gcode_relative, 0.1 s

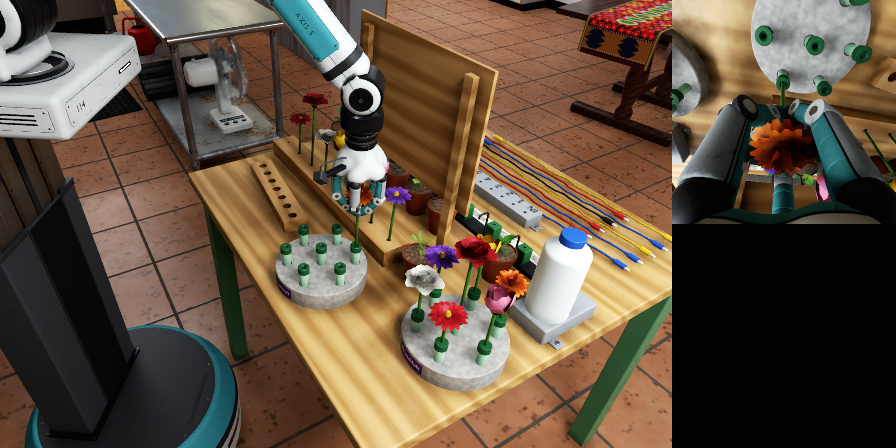R 652 -5 986, 0 3 -100, 12 99 3, 1, tips 0 -10 143, 8 -3 144, 4 5 144, -6 7 144, -8 -4 143. Base. Camera 669 -820 1578, -6 79 -61, 100 8 1

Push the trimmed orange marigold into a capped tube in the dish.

G91 G1 X0.1 Y-0.2 Z-10.5 A0.0 B0.0 C0.0 S0.0
M100 (little) 0.0 1.0 -0.2
